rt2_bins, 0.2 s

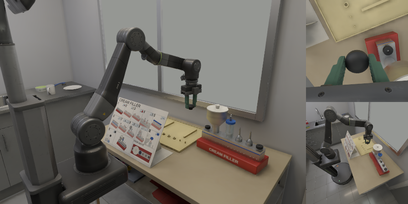R 625 -126 262, 0 0 -100, 97 -24 0, 40. Base. Camera -298 -807 665, 65 70 -32, 73 -69 -2

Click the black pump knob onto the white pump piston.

0 141 95 143 128 128 128 253 128 128 128
